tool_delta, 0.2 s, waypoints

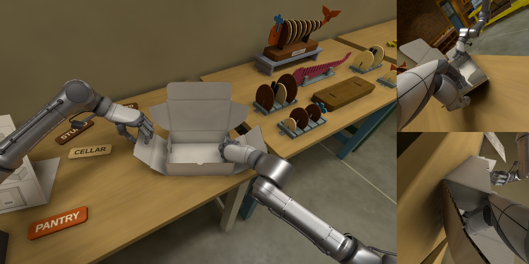R 120 583 489, 0 38 93, -100 -2 1, 0, tips 18 43 122, 20 56 123, 7 48 68, -11 46 61. L -202 518 445, 15 99 0, -99 15 -1, 27, tips 15 -29 134, 25 -72 135, 7 -73 135, -12 -73 131. Base. Head 0 47. Camera 635, 0 73 68, 100 0 0

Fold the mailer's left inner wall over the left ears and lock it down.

R505499503500496500500t504527485i506476481m500500500r500499500 L499519479519500500513t499507500i500493500m500494500r500494500 B500500500 E501500
